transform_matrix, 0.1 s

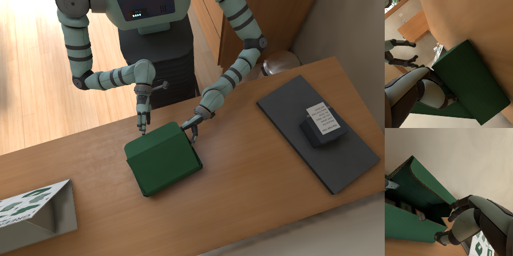R 464 -97 122, 60 -12 -79, 74 -28 61, 48, tips 13 14 105, 18 91 103, 4 60 106. L 562 45 87, 97 -16 -19, 16 99 -1, 0, tips 13 -35 103, 18 -45 105, 3 -45 105. Base. Camera 825 32 983, -34 4 -94, 20 98 -3
right matrix: 0.293 0.743 0.602 0.464 0.952 -0.282 -0.116 -0.097 0.084 0.607 -0.790 0.122; gripper: 0.048; thumb: 0.013 0.014 0.105; index: 0.018 0.091 0.103; middle: 0.004 0.060 0.106
left matrix: -0.190 0.160 0.969 0.562 0.018 0.987 -0.160 0.045 -0.982 -0.013 -0.190 0.087; gripper: 0.000; thumb: 0.013 -0.035 0.103; index: 0.018 -0.045 0.105; middle: 0.003 -0.045 0.105
base: 0.000 0.000 0.000

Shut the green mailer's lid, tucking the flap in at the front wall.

right matrix: 0.302 0.812 0.500 0.489 0.951 -0.295 -0.096 -0.104 0.070 0.504 -0.861 0.094; gripper: 0.042; thumb: 0.013 0.016 0.105; index: 0.018 0.089 0.104; middle: 0.004 0.054 0.106
left matrix: -0.191 0.170 0.967 0.561 0.020 0.985 -0.169 0.045 -0.981 -0.013 -0.192 0.087; thumb: 0.016 -0.058 0.091; index: 0.017 -0.027 0.096; middle: 0.004 -0.036 0.100
base: 0.000 0.000 0.001
